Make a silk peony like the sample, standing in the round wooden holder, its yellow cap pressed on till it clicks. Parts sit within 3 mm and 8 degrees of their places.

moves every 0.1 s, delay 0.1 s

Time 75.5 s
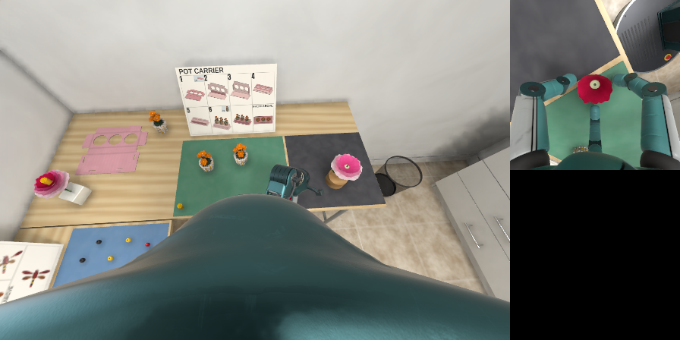C562 R533684321500600500413500450062t500460652i534520652m466520652e497644252

Rt500502500i497498500m502499500
Rt500503500i497498500m503499500
Rt500500501i500500501m500500501
Rt500503500i497498500m503498500
Rm504498499
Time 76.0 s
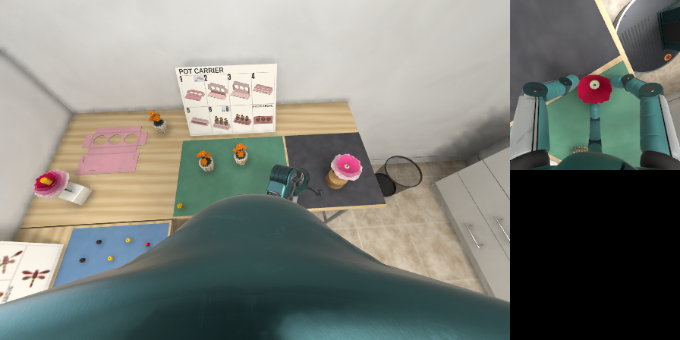C562 R533684321500600500413500450058t500462653i531518653m468519652e497644252

Rt500504499i496498499
Ri496498499m504498499
hold
hold
R500494500
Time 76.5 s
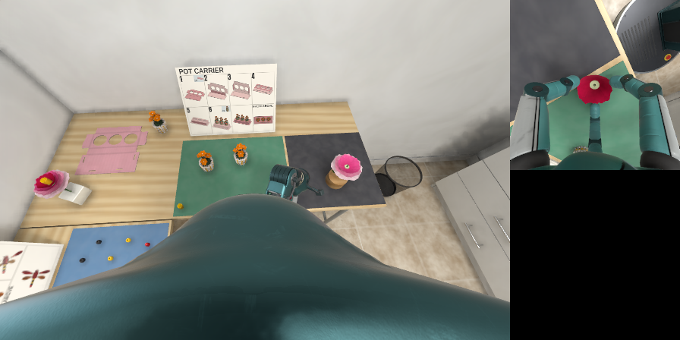C562 R533684321500600500413500450054t500464652i530517652m470517652e497644252

R501486500
R505474502
R510464504
R517456508
R523453511
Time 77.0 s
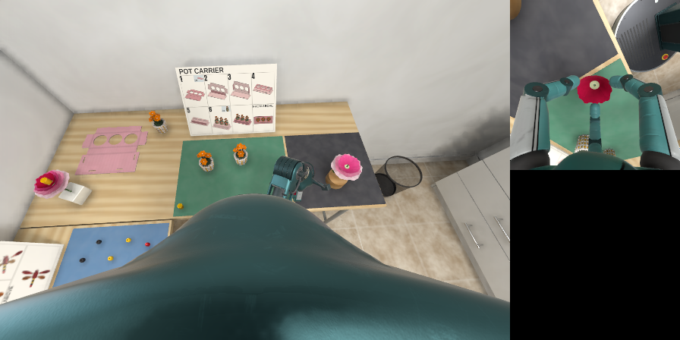C562 R537669323500600501413501450053t500464652i530517652m470517652e501643260

R529454513
R534457515
R538461517
R542466518
R545472520
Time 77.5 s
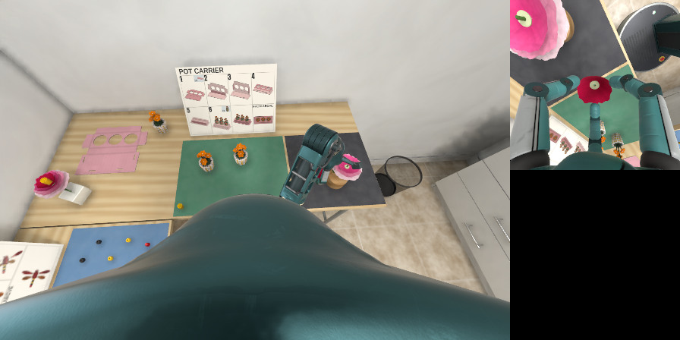C562 R556647331500600500413500450053t500464652i530517652m470517652e516635281

R547478520
R544486519
R538493517
R527500512
R516504507
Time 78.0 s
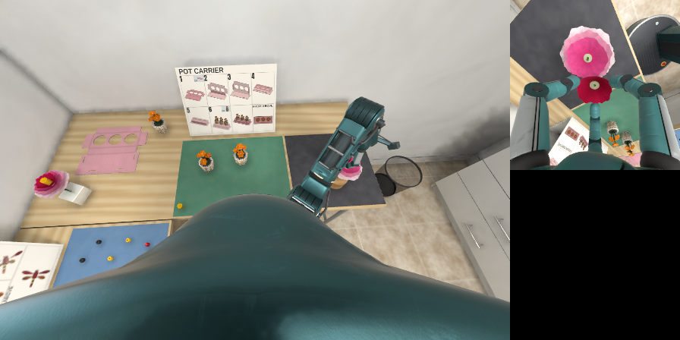C562 R578641340499600500413499450053t500464652i529517652m470517652e530624291

R507504503
hold
hold
hold
R504501497
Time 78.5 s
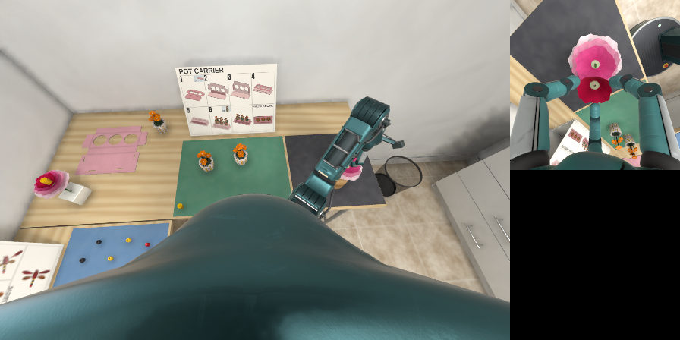C562 R579642341500600500413500450053t500465652i529517652m470517652e531624291

R509503494
R512507492
R511511493
R507512496
R502511499
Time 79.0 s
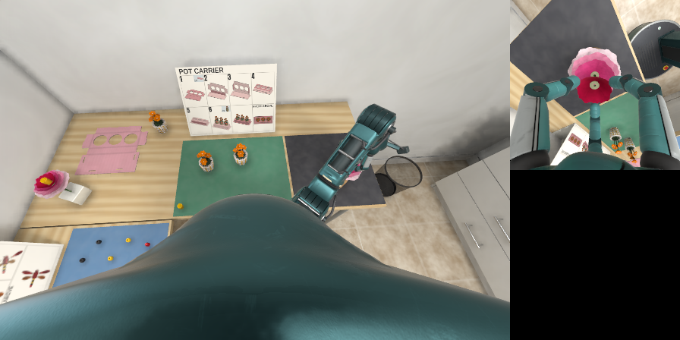C562 R584646338500600500413500450052t500465652i529517652m470517652e532625288

R500508500
R500506500
R500505500
R500505500
R500505500
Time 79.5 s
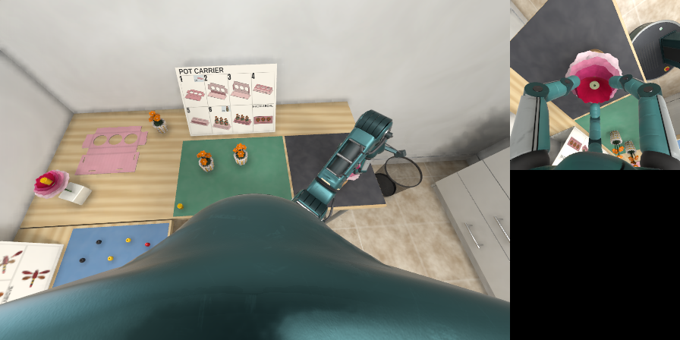C562 R584649337500600500413500450052t500465652i529517652m471517652e531626287

R500504500
hold
R500501500
hold
hold
Ri498498499m501499500
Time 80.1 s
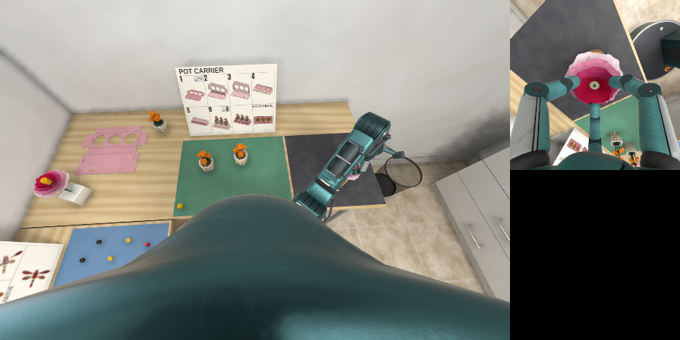C562 R584651338500600500413500450052t500465652i529517652m471517652e531627287

Rt500501500i499499500m500499500
Rt500499500i501500500m499500500
Rt500498500i502501500m499501500
Rt500498500i502501500m498501500
Rt500497500i502501500m498501500
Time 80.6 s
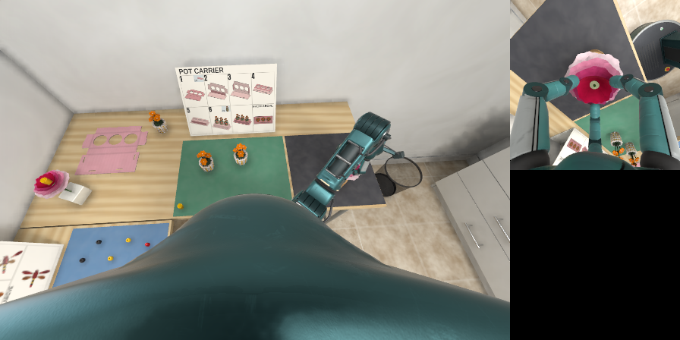C562 R584651337500600500413500450056t500463652i531518652m469518652e531627287

Rt500497500i504503500m497502500
Rm497502500
Ri503502500
Rt500499500
hold
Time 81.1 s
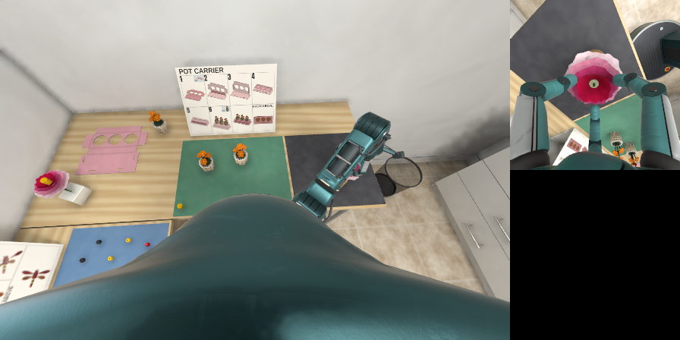C562 R584651337500600500413500450064t500459652i535520652m465520652e531627287

R500499500
R500498500
hold
hold
hold
R499493500t500505500i495497500m505497500
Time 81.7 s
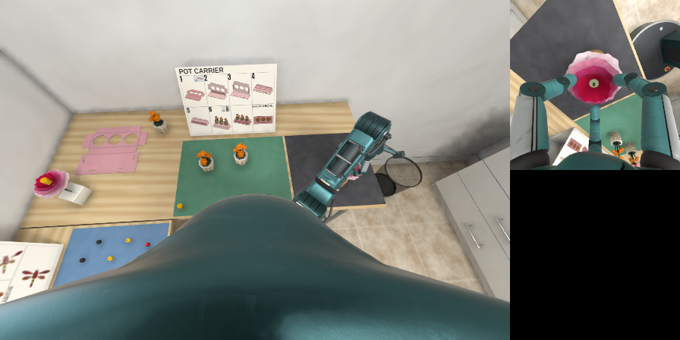C562 R584650337500600500413500450064t500459652i535520652m465520652e531627287

R498487499t500511500i490494500m509495500
R489486498503496498500t500512500i490494500m510494500
R477489495507492497500t500511500i490494500m510494500
R460496492507492497500t500505499i493496498m507496498
R449503490505493498500t500501500i499499500m501499500
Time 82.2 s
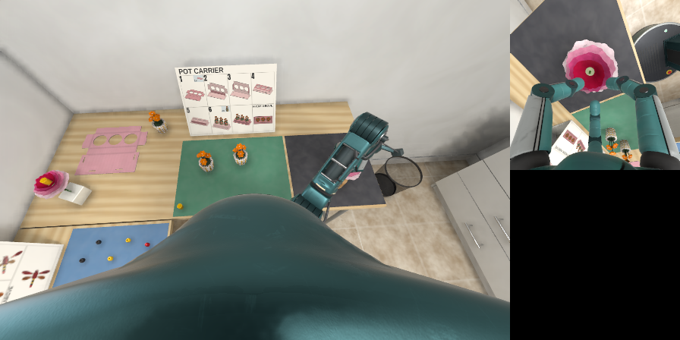C562 R575645336504600508418508443035t500474652i522513652m478513652e525631283

R445507490503494500500t500502499i498499499m502499499
R444509490502495501500t500510497i489493496m511494496
R445509491501495502500t500501501i499500501m500500501
R445509490501496502500t500503499i495497498m505497498
R445510490501496502500t500496502i505503503m495503503
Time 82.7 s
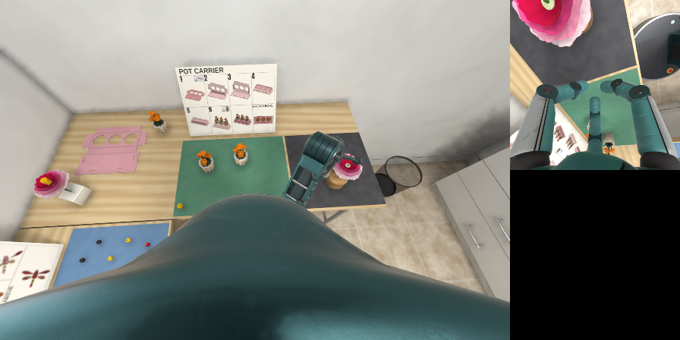C562 R545649331503599513424510436025t500478652i517510651m482510651e508640271

R445510490501496503500i504502502
R446510490501497503500m496502502
R446510490501497503500i502501500
R446510490500497504500
R445510490500497505500
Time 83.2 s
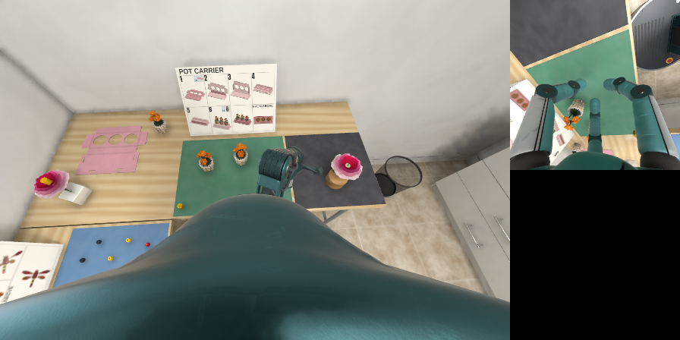C562 R516654326498599515427508432032t500476653i521512652m479512653e497643257

R445510491500496505500
R446510491500496505500
R446511491499497505500
R446511491499497504500
R445510491498496504500
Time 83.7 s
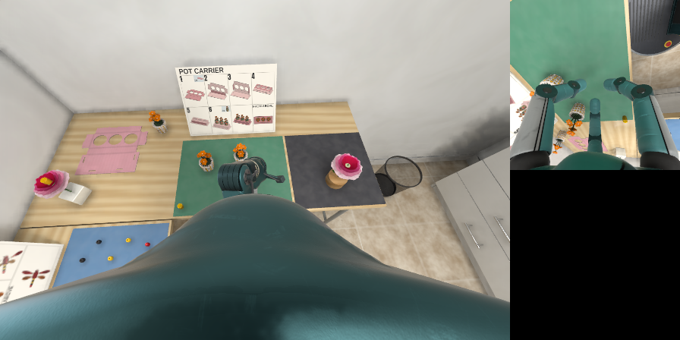C562 R486660321490598514431504427032t500476653i521512652m479512653e496644250

R445510491498496504500
R445511491497497504500
R445511491497497504500
R445511491497496503500
R445511492497496502500
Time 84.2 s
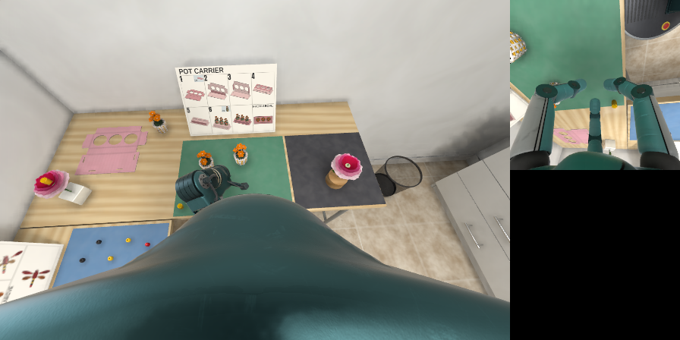C562 R456665316484598510436497423032t500476653i521512652m479512653e491643255

R444510492497496500500
R444510491497496499500
R445511491497495498500
R446512492497495496500
R452511492497494493500
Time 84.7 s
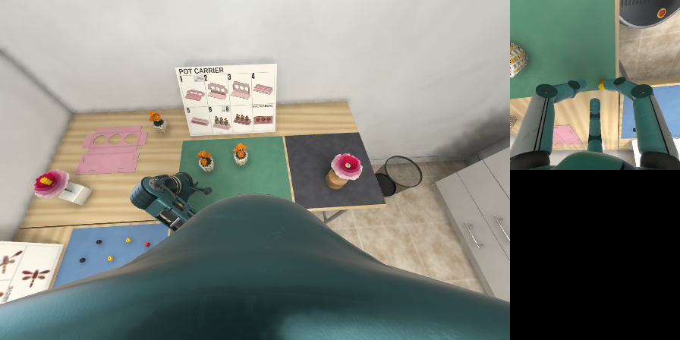C562 R424672311489599503443496418032t500476653i521512652m479512653e475640263

R460510493498493492500
R475507496498494492500
R489504499499496494500
R497501500499497497500
R500500500
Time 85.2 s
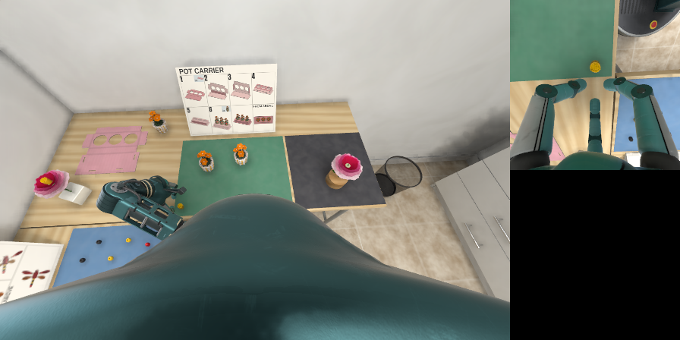C562 R415675309501600500450500413032t500476653i521512652m479512653e463635266

hold
hold
R506502500
R512506500
R515514500
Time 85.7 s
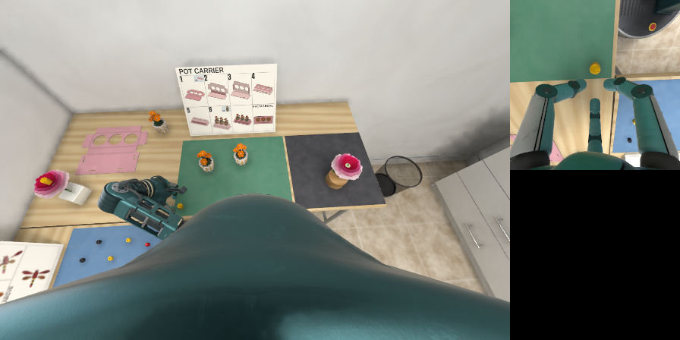C562 R418676309500600500450500413032t500476653i521512652m479512653e465636265

R515520500
R510520500
R503517500
R499512500
R500508499
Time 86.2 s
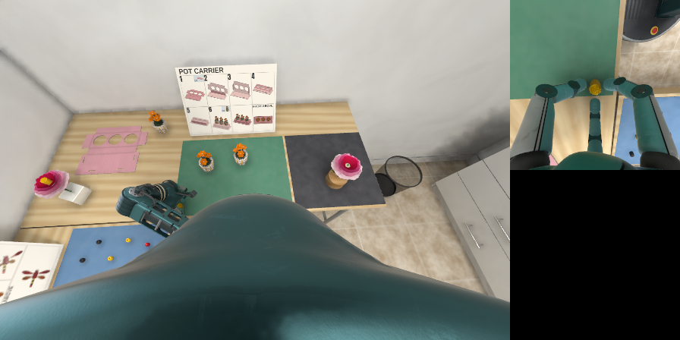C562 R422686309500600500450500413032t500476653i521512652m479512653e470638263

hold
R500501500
Rt500503500i498499500m503498500
Rt500505500i496498500m505497500
Rt500505500
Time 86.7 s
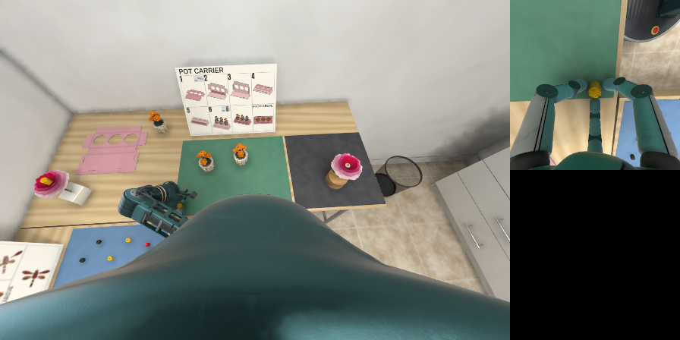C562 R422686309500600500450500413026t500479653i519511652m482510653e470638263

Rt500505500i496498500m505497500
Rt500505500i496498500m505497500
Rt500505500i496498500m505497500
Ri496498500m503498500
Rt500505497i494497497m507496496
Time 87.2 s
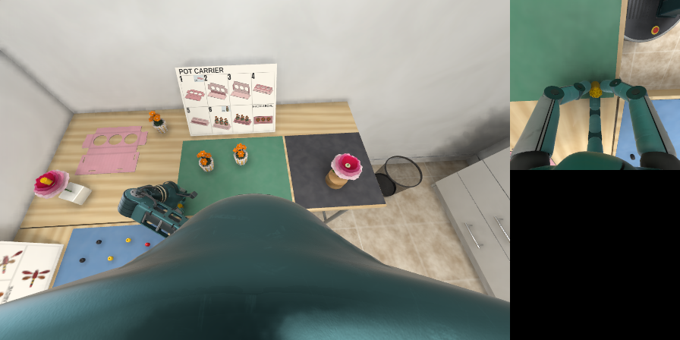C562 R421686309500600500450500413017t500484653i516509653m486508654e470638263

Rt500513493i484491491m517490489
Rt500520488i476486483m525485481
Rt500521488i475485482m526485481
hold
hold
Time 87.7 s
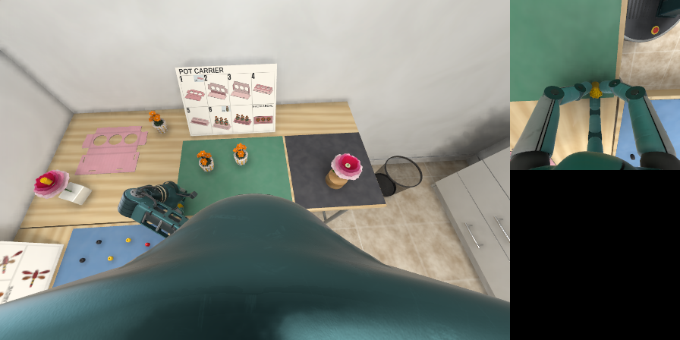C562 R422686309500600500450500413014t500485652i514508652m488507652e470638263

R501494500500501500500
R503489500
R514486499501504500500
R528486498500507500500
R541485498500507500500
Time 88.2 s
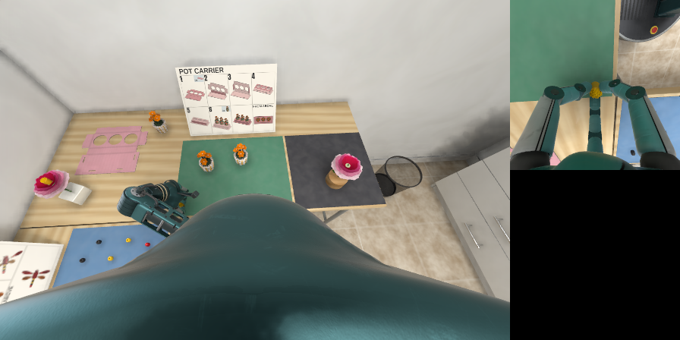C562 R428681309500600500445500416014t500486652i514508652m488507652e474640262

R549485497500505500500
R553486497500505499500
R553487497500505499500
R552487497500504499500
R552487497500504499500
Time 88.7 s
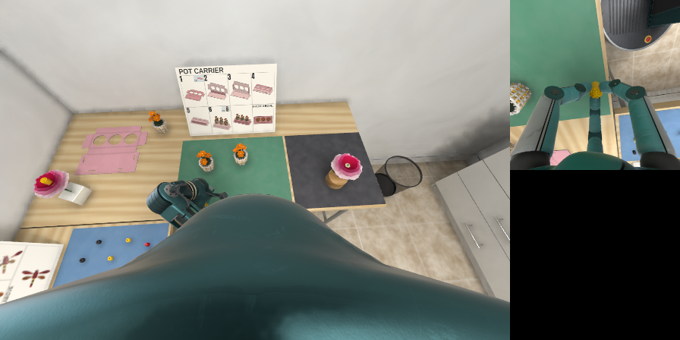C562 R455673307500600500438500422014t500486652i514508652m488507652e490643254

R553486499500504499500
R553486500500504499500
R552486501500503499500
R552485503500503499500
R552485506500504499500
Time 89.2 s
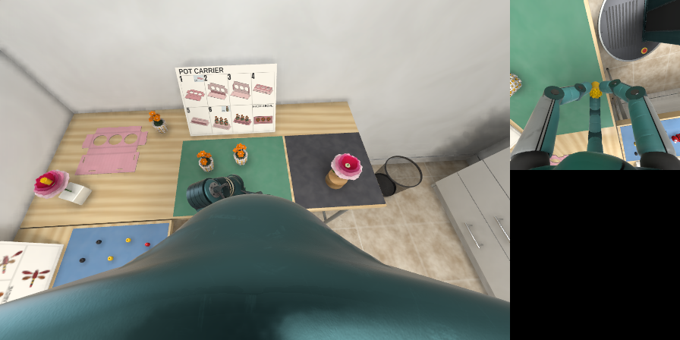C562 R483665307499600500432500426014t500486652i514508652m488507652e498644245

R551485509500504499500
R551485512500504499500
R551485514500503499500
R550485517500503499500
R550485518501503499500
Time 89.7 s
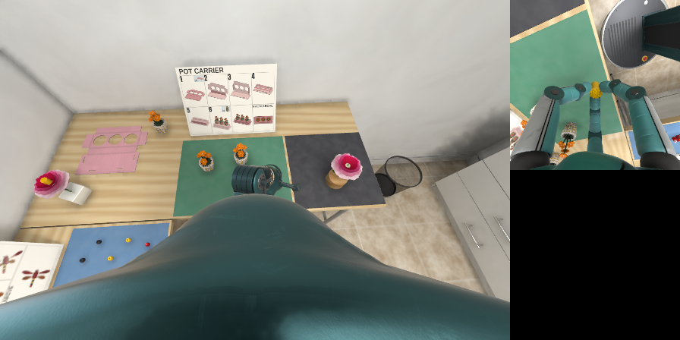C562 R511657312499600499428499431014t500486652i514508652m488507652e496644252

R551486520501504499500
R551487520500504499500
R550488520500503499500
R550488521500503499500
R550488521500504499500
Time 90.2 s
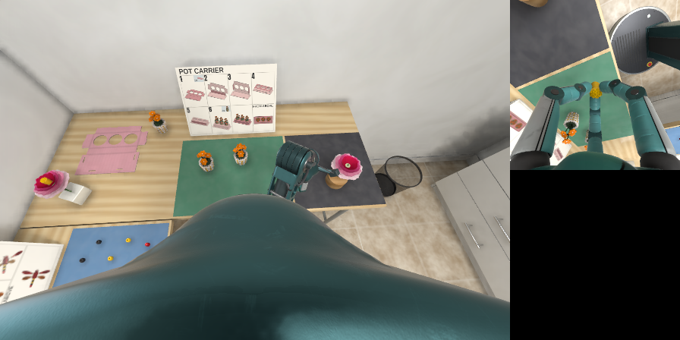C562 R538650322499600500423499436014t500486652i514508652m488507652e506641270

R549489521500504499500
R549490521501503499500
R550490520501503499500
R550490520501505499500
R549491520500505499500
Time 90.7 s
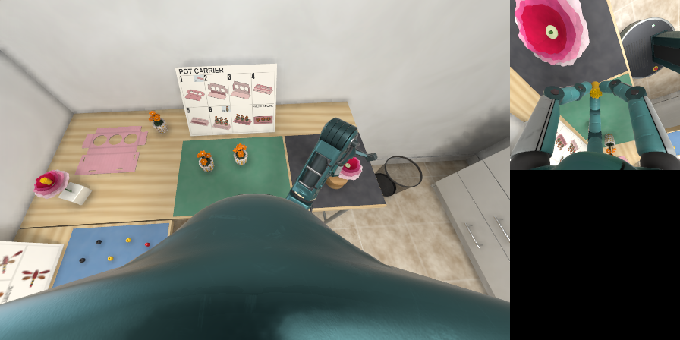C562 R565645333500600500419500442014t500486652i514508652m488507652e522632284

R543493518500505499500
R536495515501506499500
R524498511501505499500
R513501506501504499500
hold
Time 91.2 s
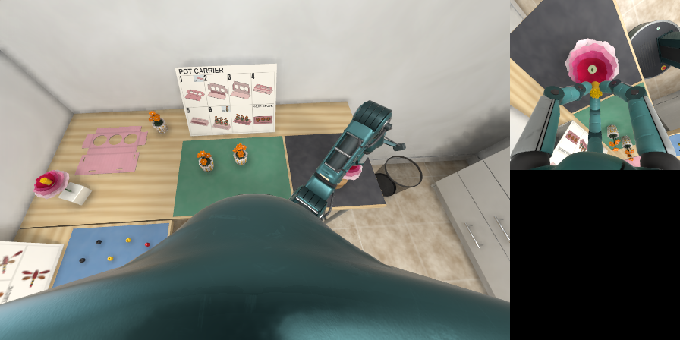C562 R581643339500600500414500449014t500486652i514508652m488507652e531625290

hold
R499499501500501500500
R500500501
hold
R501501499
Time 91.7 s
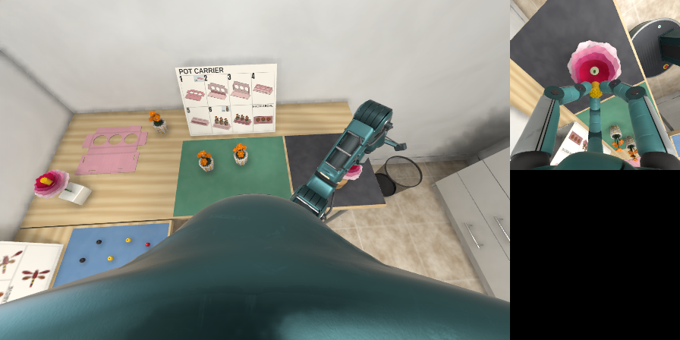C562 R582643339500600500413500450014t500486652i514508652m488507652e531624290

R504502498
R508505496
R508510497
R506513498
R502512499
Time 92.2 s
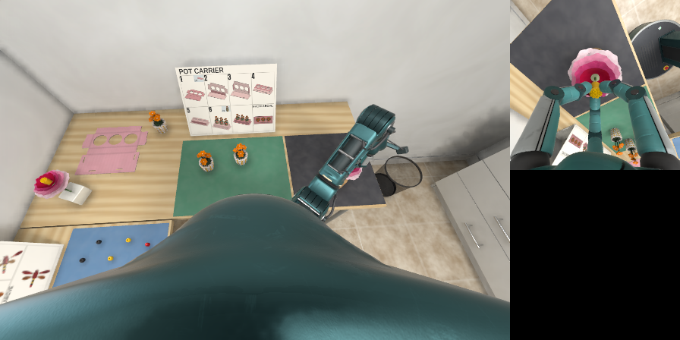C562 R585647338500600500413500450014t500486652i514508652m488507652e532625289

R500509499
R499507500
R500505500
R500504500
R500503500
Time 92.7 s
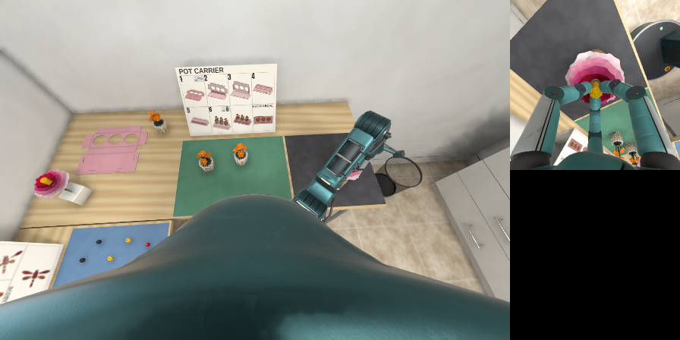C562 R585651338500600500413500450014t500486652i514508652m488507652e531626287

hold
hold
R500500500
R500500500500500501500
hold
hold
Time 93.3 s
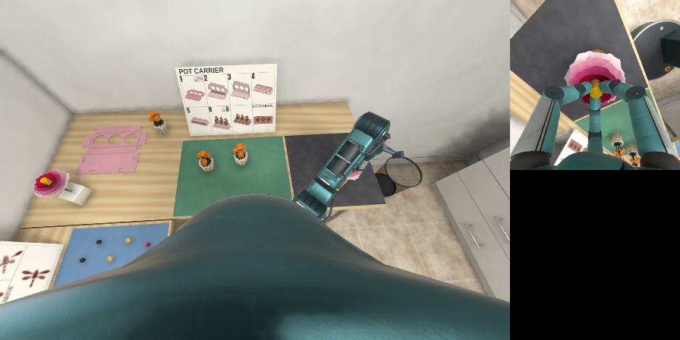C562 R585651338499600500413499450014t500486652i514508652m488507652e531626287

R500501500
R500502500
R500504500
R500505500
R499507500
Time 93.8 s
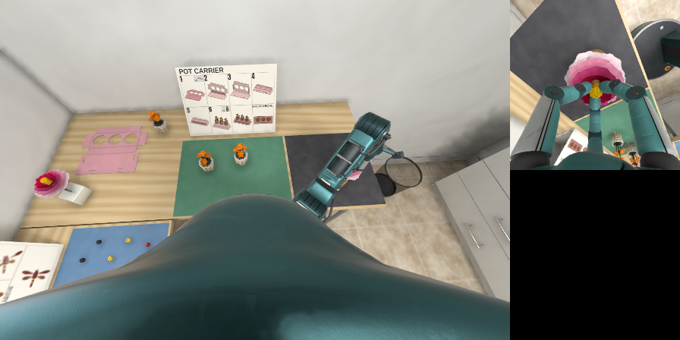C562 R585652338500600500413500450014t500486652i514508651m488507652e531627287

R499509500
R500510500
R500510500
hold
hold
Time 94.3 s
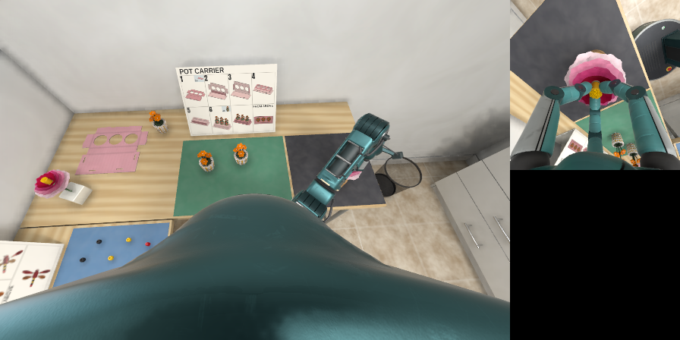C562 R585652339500600501413500450013t500486652i514508651m488507652e531627287

hold
R499507499
R499505499
R500501500
R500496500
R500494500
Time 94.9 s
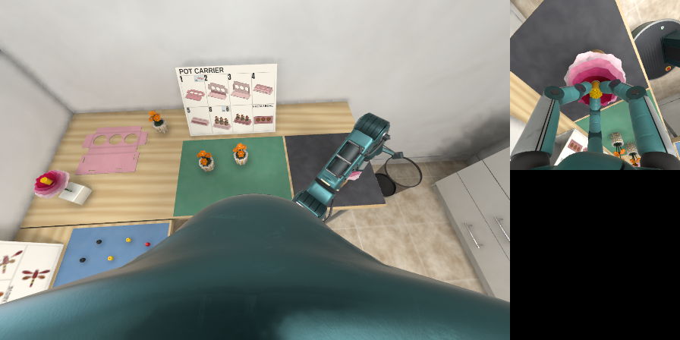C562 R585652338499600500413499450014t500486652i514508651m488507652e531626287

R500494500
R499496500
hold
hold
hold
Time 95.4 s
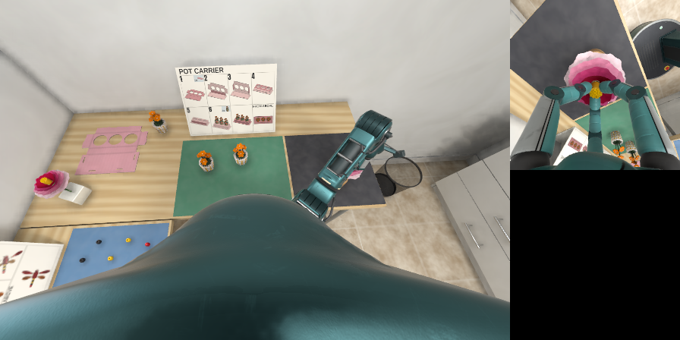C562 R585650338499600500413499450014t500486652i514508651m488507652e531626288

R501501500
R501503499
R500504499
R500506499
R500505499
R500503499t500515492i482489489m519488488
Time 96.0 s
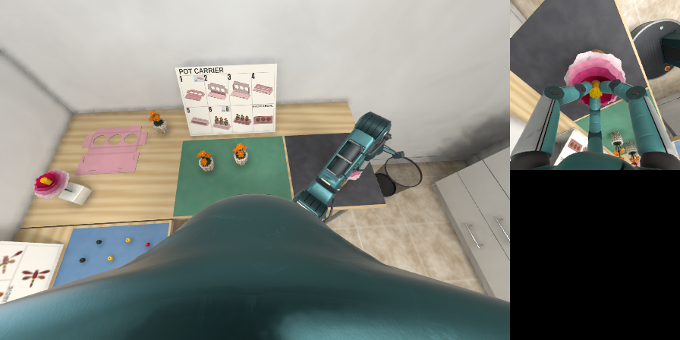C562 R585652338499600500413499450014t500486652i514508651m488507652e531627287

R500503500t500505498i493496497m507496497
Rt500499500i501500500m499500500
Rt500499500
R500503500t500498500i501501500m499501500
Rt500498500i502501500m498501500
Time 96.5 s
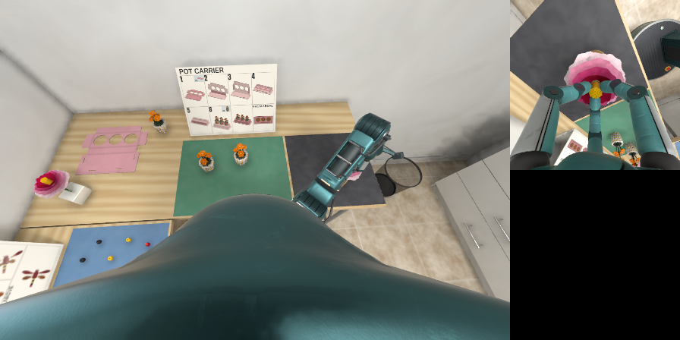C562 R585652338499600500413500450017t500484652i516509651m486508652e531627287

Rt500497500i502501500m498501500
Ri502501500m498501500
R500501500t500497500i503501500m498501500
R500497500i503502501m497502501
R500492500t500494501i505503501m494503501
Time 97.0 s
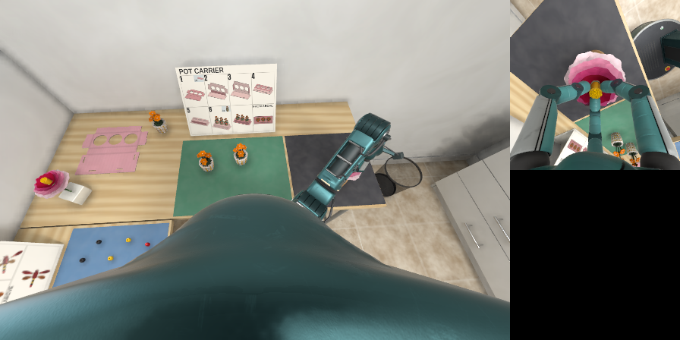C562 R585652338499600500413499450021t500481651i517510651m485509652e531627287

R500482500t500489501i511506502m489506501
R500473500t500486501i513507501m487507500
R500465500i509505500
R500462500i504502500
R500464500
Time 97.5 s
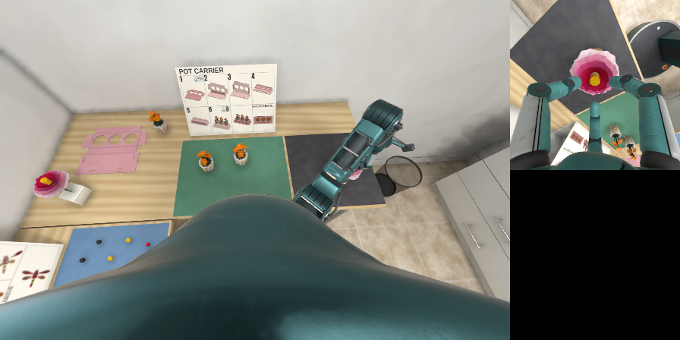C562 R585637338500600500413500450051t500466653i530517652m471517652e535621292

R500469500
R500478500
R500486500
R500493500
hold
